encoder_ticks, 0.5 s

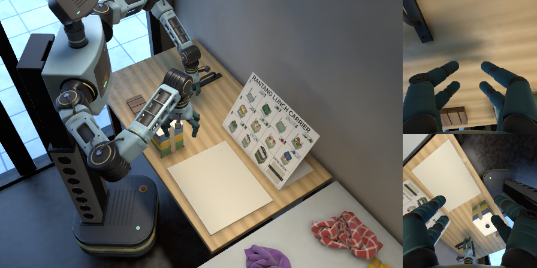R joints 99 61 -78 115 -77 106 56, 410 -234 1220, 0 0 -100, -100 -1 0, 72, tips 19 -44 131, 19 44 131, -19 44 131, -19 -44 131. L joints 78 58 -112 105 -106 61 -16, 418 263 899, 0 0 -100, 38 -92 0, 32, tips 19 24 131, 19 -24 131, -19 -24 131, -19 24 131. Torso joints 830. Base. Camera 504 -1128 2312, -2 63 -78, 100 3 0
3178,2738,1163,3360,1173,3256,2690,72,19,-44,131,19,44,131,-19,44,131,-19,-44,131,2937,2706,776,3237,846,2745,1870,32,19,24,131,19,-24,131,-19,-24,131,-19,24,131,830,0,0,2048

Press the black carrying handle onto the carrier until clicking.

3178,2738,1163,3359,1173,3256,2691,72,19,-44,131,19,44,131,-19,43,131,-19,-44,131,2927,2738,798,3112,921,2730,1758,33,19,25,131,19,-25,131,-19,-24,131,-19,24,131,830,0,0,2048
